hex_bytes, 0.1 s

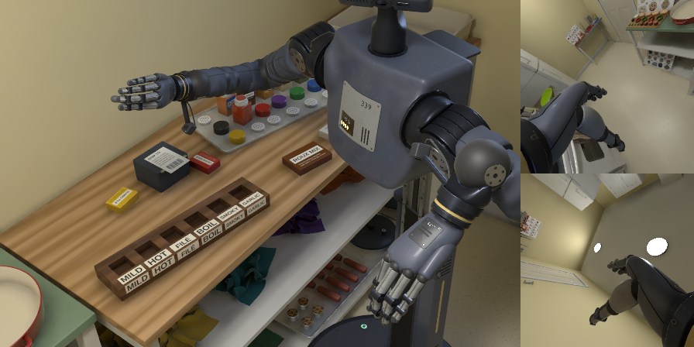R -354 766 1277, -94 -16 -31, 35 -39 -85, 96, tips 15 -12 123, 21 106 124, 4 106 125, -13 107 122, -28 104 102. L 167 774 704, 0 100 0, 85 0 52, 96, tips 15 12 123, 21 -106 124, 4 -106 125, -13 -107 122, -28 -104 102. Base. Camera 1238, -4 61 79, 100 6 0

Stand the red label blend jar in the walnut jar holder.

8196AC7F496791C8F9000800800800800800800800800800800800800800800800800800800800800800000800800800800800800800800800800800800800800800800800800
